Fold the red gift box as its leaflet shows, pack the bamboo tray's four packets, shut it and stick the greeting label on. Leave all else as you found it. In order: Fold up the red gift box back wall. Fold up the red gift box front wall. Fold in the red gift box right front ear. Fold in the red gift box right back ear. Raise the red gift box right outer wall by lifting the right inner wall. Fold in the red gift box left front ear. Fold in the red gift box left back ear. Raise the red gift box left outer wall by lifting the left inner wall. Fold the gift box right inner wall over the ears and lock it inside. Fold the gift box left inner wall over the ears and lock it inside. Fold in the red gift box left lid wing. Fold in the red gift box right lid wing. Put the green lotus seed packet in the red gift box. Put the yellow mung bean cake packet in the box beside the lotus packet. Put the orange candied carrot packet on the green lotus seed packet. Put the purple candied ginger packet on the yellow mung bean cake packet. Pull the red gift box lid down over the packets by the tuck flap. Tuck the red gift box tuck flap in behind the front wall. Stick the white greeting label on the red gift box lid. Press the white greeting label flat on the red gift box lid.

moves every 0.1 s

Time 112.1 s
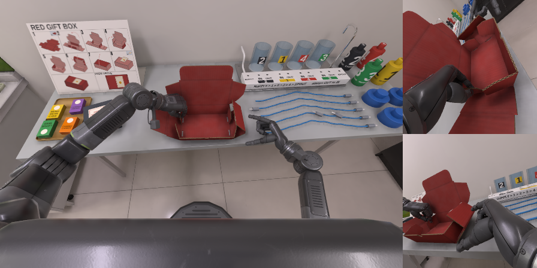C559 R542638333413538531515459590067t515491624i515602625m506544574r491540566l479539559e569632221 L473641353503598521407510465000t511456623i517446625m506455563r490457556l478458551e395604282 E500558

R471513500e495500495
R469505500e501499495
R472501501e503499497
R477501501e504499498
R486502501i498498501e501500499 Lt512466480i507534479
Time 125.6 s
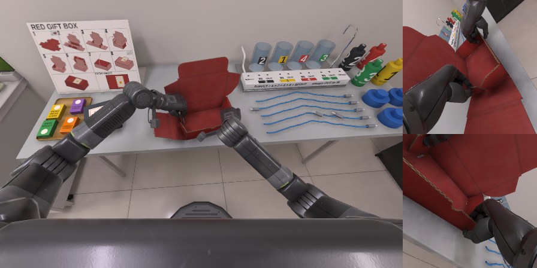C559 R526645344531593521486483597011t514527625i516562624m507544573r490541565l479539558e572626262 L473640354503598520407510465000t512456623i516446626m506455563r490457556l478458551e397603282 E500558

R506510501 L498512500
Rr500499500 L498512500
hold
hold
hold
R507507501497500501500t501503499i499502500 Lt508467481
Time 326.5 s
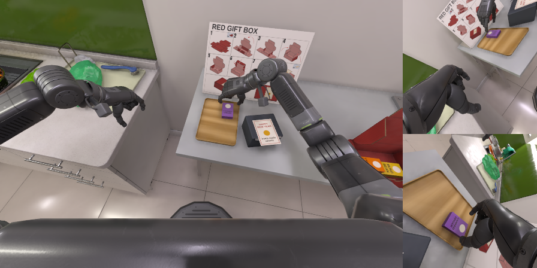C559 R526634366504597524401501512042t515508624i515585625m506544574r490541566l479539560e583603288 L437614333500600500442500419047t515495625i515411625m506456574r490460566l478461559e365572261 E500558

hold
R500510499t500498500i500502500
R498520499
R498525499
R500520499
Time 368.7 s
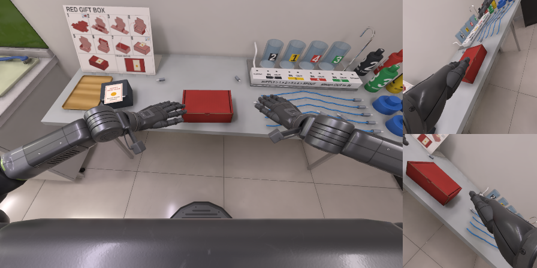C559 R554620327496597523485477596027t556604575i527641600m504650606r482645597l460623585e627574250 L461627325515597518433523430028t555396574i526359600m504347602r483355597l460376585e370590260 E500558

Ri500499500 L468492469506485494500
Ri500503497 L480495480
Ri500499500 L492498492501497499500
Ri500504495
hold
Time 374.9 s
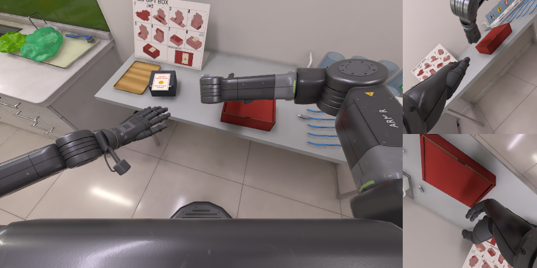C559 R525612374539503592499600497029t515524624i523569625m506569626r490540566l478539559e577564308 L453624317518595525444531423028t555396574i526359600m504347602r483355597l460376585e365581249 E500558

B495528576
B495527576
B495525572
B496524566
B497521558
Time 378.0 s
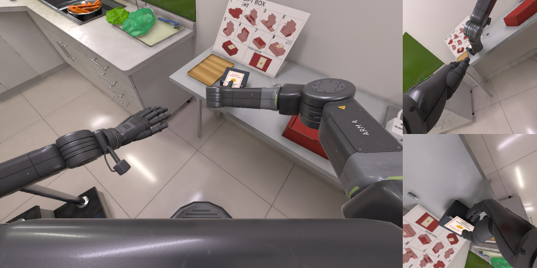C559 R529633389537504593498600497030t515524624i523569625m506569626r490540566l478539559e568575309 L453624317518595525444531423028t555396574i526359600m504347602r483355597l460376585e363581246 E500558

R501499499
hold
Rt500506500i500495500m500494500
hold
R501499499t500506500i500495500m500494500
Rt500505500i500495500m500494500
Rt500504500i500495500m500494500
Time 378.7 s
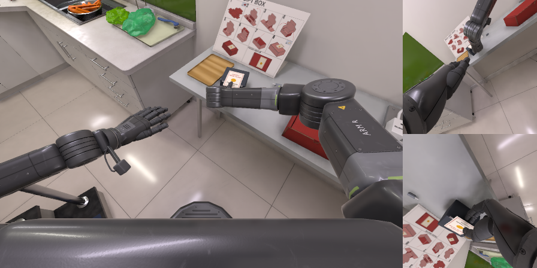C559 R529633389537504593498600497017t515531625i523563626m506562626r490540566l478539559e568575309 L453624317518595525444531423028t555396574i526359600m504347602r483355597l460376585e363581246 E500558

Rt500504500i500495500m500494500
Rt500505500i500494500m500494500
Rt500505500i500494500m500494500
Rt499505500i500494500m500494500
Rt499505500i500494500
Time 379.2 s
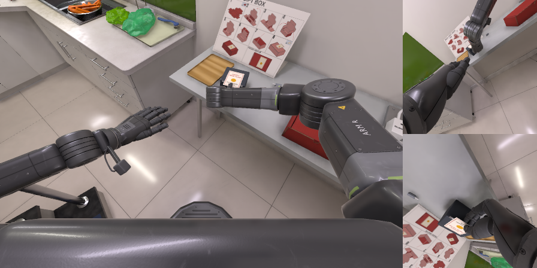C559 R529633389537504593498600497001t515538625i524555626m506553626r490540566l478539559e568575309 L453624317518595525444531423028t555396574i526359600m504347602r483355597l460376585e363581246 E500558

Rt500505500
Rt500505498i499497499m500497498
R501497500t501513495i498495497m499493496r500500497l501500498
R501495500t502520491i497491495m499489494
R501490499t502521491m499489494r500500497l501500497
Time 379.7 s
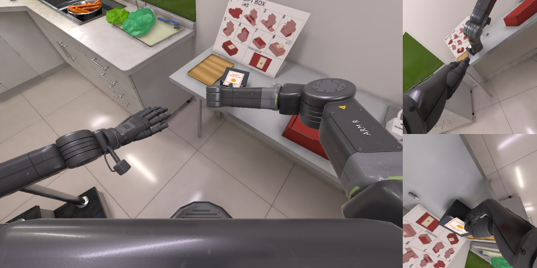C559 R529632389537504593498600497000t515540624i523551625m506551625r490540564l479539558e568574309 L453624317518595525444531423028t555396574i526359600m504347602r483355597l460376585e363581246 E500558

R500485497i498490496m499489494r500500497
R499480493r500500497l501500498
R498477489r500500497l500500498
R494478480500497500500r500500497l500500498e510485501
R489485467499492500500
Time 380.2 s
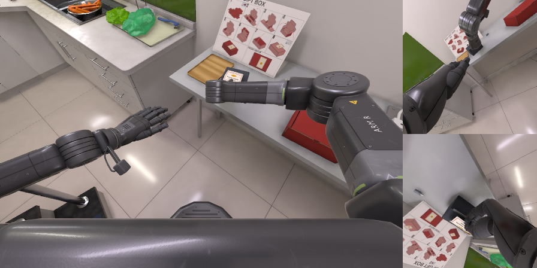C559 R528624385536504593498600497000t515541624i523551625m505551625r490540560l479540554e571570310 L453624317518595525444531423028t555396574i526359600m504347602r483355597l460376585e363581246 E500558

R486490458498489500500r500501497l500501498
R485493454498487500500
R485493454499487500500
R485493453499486500500r499501499l500501498
R485493454498486501500
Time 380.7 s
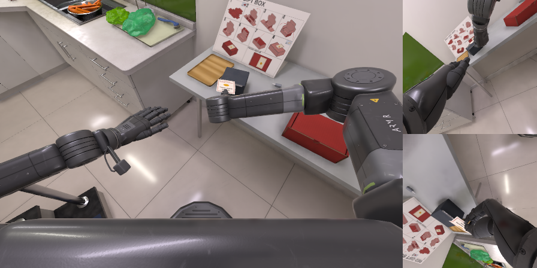C559 R519620364515506599499600494000t515541624i523551625m505551625r490541557l479541552e579567308 L453624317518595525444531423028t555396574i526359600m504347602r483355597l460376585e363581246 E500558

R485493454498486501500
R489495463498490500500t502519492r500501499
R494497480499494500500
hold
hold
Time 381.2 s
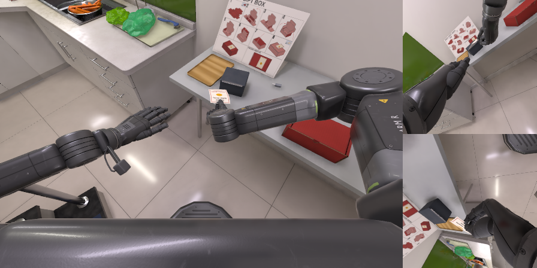C559 R513618350500509600500600491000t515541624i523551625m505551625r490542556l478541551e582566307 L453624317518595525444531423028t555396574i526359600m504347602r483355597l460376585e363581246 E500558

hold
hold
R501499499
B500499497
B501497488
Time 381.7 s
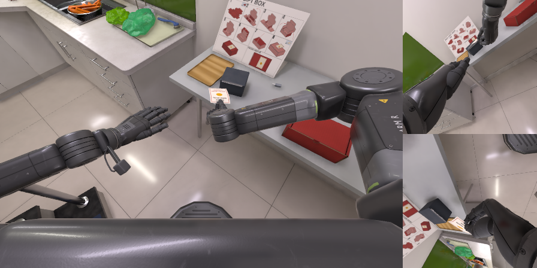C559 R513618350500509600500600491000t515541624i523551625m505551625r490542556l478541551e582566307 L453624317518595525444531423028t555396574i526359600m504347602r483355597l460376585e363581246 E500558

B502493475
B503489461
Rt501519492r500501499 B504485449
B504482439
B505480432
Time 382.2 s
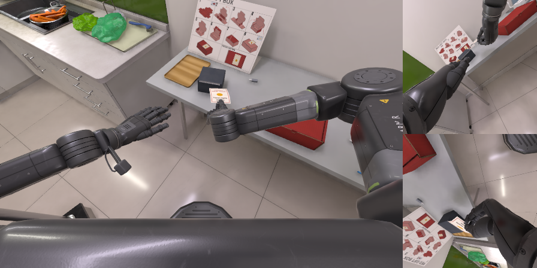C559 R514618350501509600500600491000t515541624i523551625m505551625r490543556l478541551e583566307 L453624317518595525444531423028t555396574i526359600m504347602r483355597l460376585e364582246 E500558

B505479427
B505478424
B505477423
B505477423
B505479428
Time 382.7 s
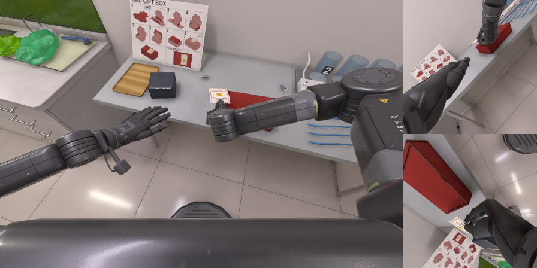C559 R514618350501509600500600491000t515541624i523551625m505551625r490543556l478541551e583566307 L453625317518595525444531423028t555396574i526359600m504347602r483355597l460376585e363581246 E500558

B504482437
B504484445
B503487455
B502491467
B501495482
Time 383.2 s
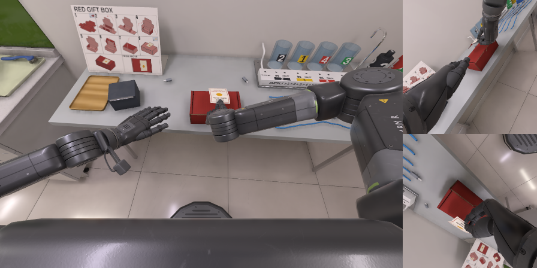C559 R513618350500509600500600491000t515541624i523551625m505551625r490543556l478541551e582566307 L452624317518595525444530423028t555396574i526358600m504347602r483355597l460376585e363581245 E500558

hold
Rt500519492
hold
hold
hold
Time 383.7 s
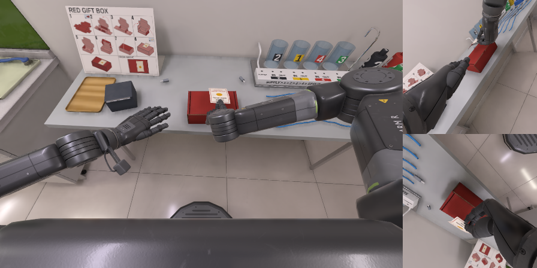C559 R514618350500509600500600491000t514541624i523551625m505551625r490543556l478541551e583566307 L453624317518595525444531423028t555396574i526358599m504347602r483355597l460376585e364581246 E500558

hold
R501501506497500500500 L506498519498508503500e508511518
R499503512493500500500 L511496539496516506500e516516541
R499505515492501500500 L516494554494522508500e524516559
R500507513493501500500 L517493557493524508500
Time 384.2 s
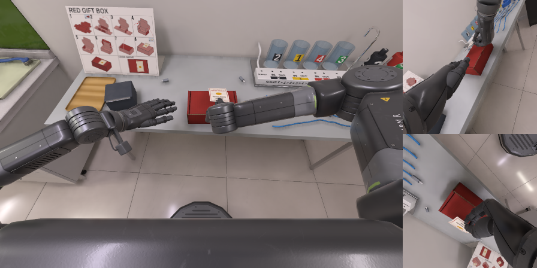C559 R513620354501516599500599484000t514541624i523551625m505551625r490543556l478541551e582565308 L456624329515597518430523433028t555396574i526358599m504347602r483355597l460376585e369586259 E500558

R500509507495500500500 L518493556493524508500
R501510502 L519492555494524508500
R501507498 L524493551495522508500
L529494545495519508500
L538498535495512509500
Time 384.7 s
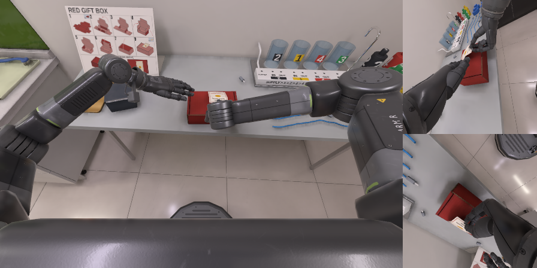C559 R513624355501520598500598480000t514541624i523551625m505551625r490543556l478541551e581566307 L466622354505600502408506462028t555396574i526358599m504347602r483356597l460376585e390587289 E500558

L546500528496506510500
L553502523497501511500
L554502520498500511500
L539501513499499508500
L518500505i501498497
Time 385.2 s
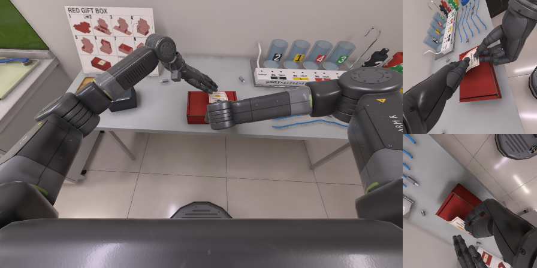C559 R513624355501520598500598480000t514541624i523551625m505551625r490543556l478541551e580566307 L488623365489599496406488468028t555396574i526358599m504347602r483355597l460376585e417582306 E500558

R499499499499500500500 L502499500
hold
R499499499500500500500
R500499499
Rt499519492i498489495
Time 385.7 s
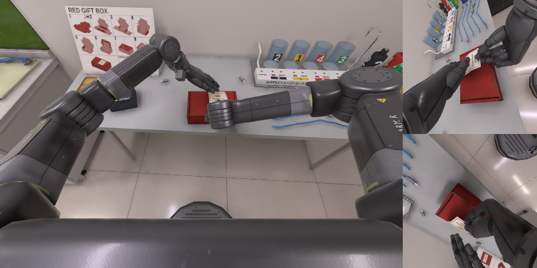C559 R513624355501521598500598479000t514541624i523551625m505551625r490543556l478541551e581566307 L489623365488599496406488467028t555396574i527359600m504347602r483355597l460376585e418581307 E500558

R500501499 L500505498
R500504498 L500512497
R500507498 L499516497
R500507499 L500515499
R500505499 L500517499
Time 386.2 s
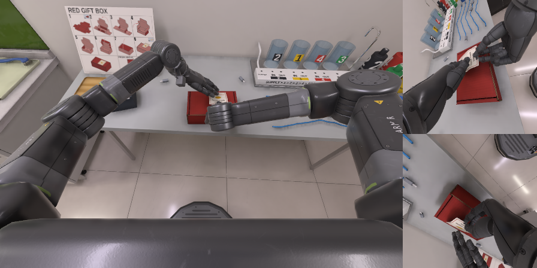C559 R513626355501521598500598479000t514541624i524550625m505551625r490543556l478541551e581567307 L488628365488599496406488467028t555396574i527359600m504347602r483355597l460376585e418584306 E500558

L500519499
L499517498
L498514498
L498509498i500498497
hold
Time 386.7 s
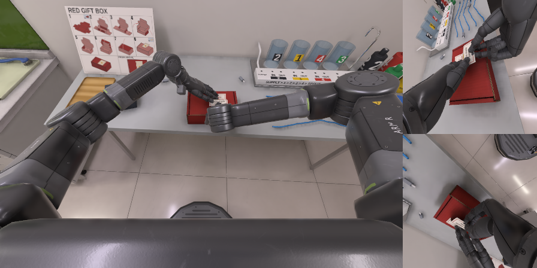C559 R513627355501521598500598479000t514541624i524550625m505551625r490543556l478541551e580568307 L488635365489599497406489467029t555396574i526357598m504346601r483355597l460376585e418588304 E500558

Li501499498m500501502
hold
Li502498497
hold
hold
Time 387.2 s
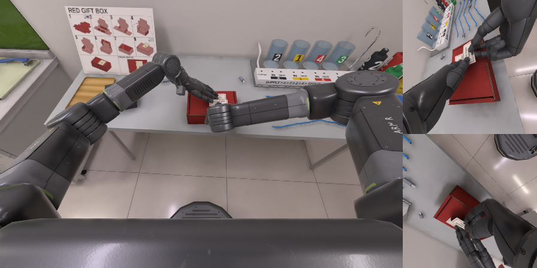C559 R513627355501521598500598479000t514540624i524550625m505551625r490543556l478541551e580568307 L488636365490599497406489467030t555396574i526357598m504346601r483355597l460376585e418588304 E500558

R499499500 Li502499497
Li502499497
Li503498496m500502502
Li503498495
Li503497494
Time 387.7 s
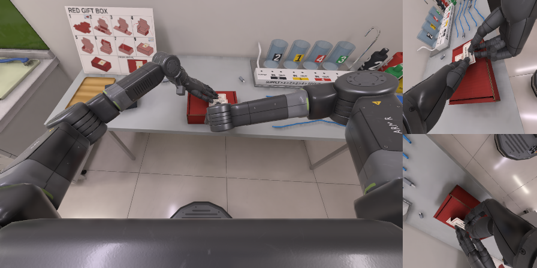C559 R513627355501521598500598479000t514540624i524550625m505551625r490543556l478541551e580568307 L488636365490599497406489466030t555396574i526356597m505346601r483355597l460376585e418588304 E500558

Li503496493m499502503
Rt500512496i497494498m501493497 L499502498i503496492m499503503
Rt500502499i500499499m500499499 L497505497i503496492
R500498499t500499500i500501500m500501500 L496507497i502496492
R500497499t500499500i501502500m499501500 L496507497i502497493m500504505
